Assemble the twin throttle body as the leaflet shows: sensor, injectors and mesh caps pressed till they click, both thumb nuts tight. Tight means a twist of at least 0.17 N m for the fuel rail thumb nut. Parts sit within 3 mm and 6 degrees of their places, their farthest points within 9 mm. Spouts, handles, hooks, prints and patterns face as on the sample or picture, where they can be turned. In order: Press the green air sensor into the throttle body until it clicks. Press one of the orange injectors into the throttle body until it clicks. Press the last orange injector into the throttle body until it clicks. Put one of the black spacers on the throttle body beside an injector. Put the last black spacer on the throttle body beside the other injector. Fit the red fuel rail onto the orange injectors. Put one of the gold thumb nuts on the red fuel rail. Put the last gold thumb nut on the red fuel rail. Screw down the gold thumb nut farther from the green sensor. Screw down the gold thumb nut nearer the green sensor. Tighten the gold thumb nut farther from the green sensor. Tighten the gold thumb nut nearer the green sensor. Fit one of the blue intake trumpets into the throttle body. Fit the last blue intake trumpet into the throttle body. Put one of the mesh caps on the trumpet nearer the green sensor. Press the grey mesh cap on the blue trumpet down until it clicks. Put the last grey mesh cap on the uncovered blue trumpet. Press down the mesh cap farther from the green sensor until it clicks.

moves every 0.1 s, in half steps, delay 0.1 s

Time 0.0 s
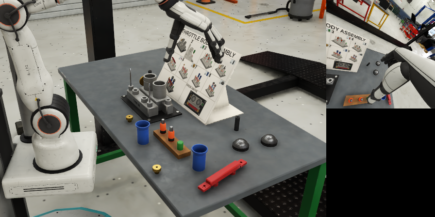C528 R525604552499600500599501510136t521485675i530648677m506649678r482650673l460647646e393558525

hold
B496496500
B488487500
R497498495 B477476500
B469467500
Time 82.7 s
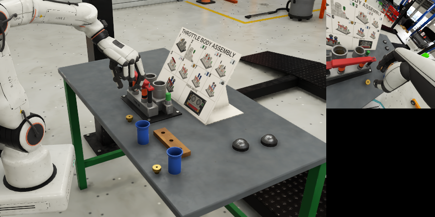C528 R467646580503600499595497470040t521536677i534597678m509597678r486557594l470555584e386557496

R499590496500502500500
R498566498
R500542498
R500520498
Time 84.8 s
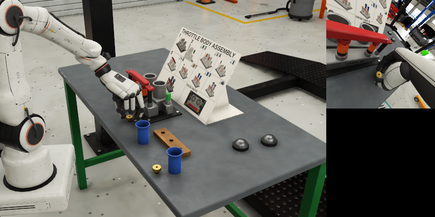C528 R467675579503600498594497467026t521543677i534590678m509591678r486557594l470555584e392557508

Rt500505500i500494500m500495500
Rt500500499i500493500m500495500
Rt500502499i500497499m500499499
Rt501507498i499497499m500498499r500500499l500500499
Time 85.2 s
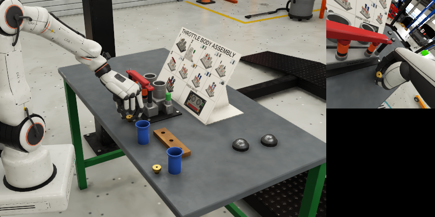C528 R467675579503600499594497467021t521543677i534585679m509587678r486557594l470555584e392557508

Rt502513497i499497498r500500496l500501497
Rt502514497i499495498m500496499l501501496
Rt501512497m500496498r500500496l501501496
Ri499493498r500500496l501501497
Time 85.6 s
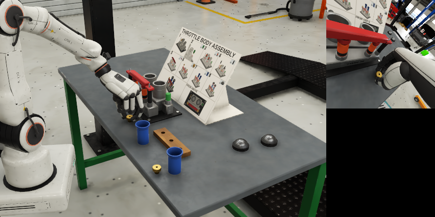C528 R467675579503600498594497467019t521546677i534587678m509587678r486557590l470557580e392557508

Rt501510497r500500496l501501497
Rr500501496l500501497
R498496498r500501496l500501497
R498480498
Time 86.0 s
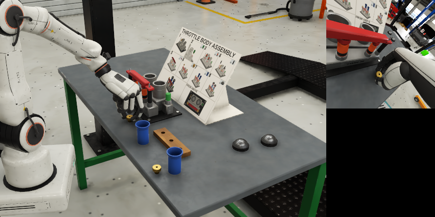C528 R467675579503600498594497467019t521546676i535586678m509587678r486558585l470558576e392557508

R500460498i498494498r500501496l500501497
R500436498500500502500
R500414498
R502400498500498500500r499502498l500501498
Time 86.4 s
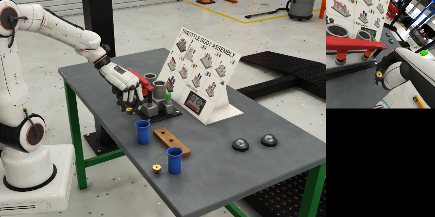C528 R467665579502600499594498467019t521546676i534586678m509587678r486559581l469559574e390557504

R504396499500494500500
R512398502500486500500
R519406505498480500500
R525426508498472500500
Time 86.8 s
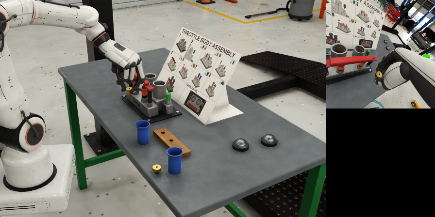C528 R469640580503600499597497476019t521546676i534586678m509587678r486560580l469560572e385557495

R529450509500468500500
R531470509502466500500
R531480509502466500500
R531488511502466498500
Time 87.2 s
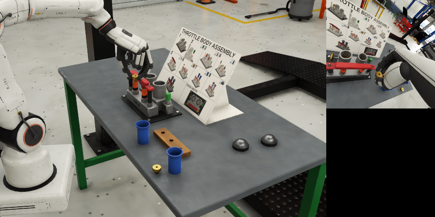C528 R475633582502600499600498499019t521546676i534586678m509587678r486560580l469560572e383558493

R529492511502466498500
R529496509502466498500
R531500509502466498500
R529504509502468498500
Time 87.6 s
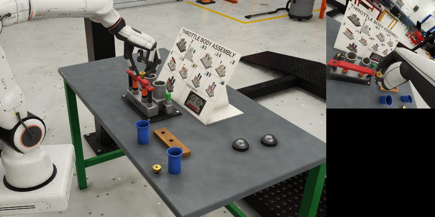C528 R482631585502600500597498525019t521546676i534586678m509587678r486560580l469560572e381558494

R525510508502472498500
R517516505502482498500
R510522502502490500500
hold
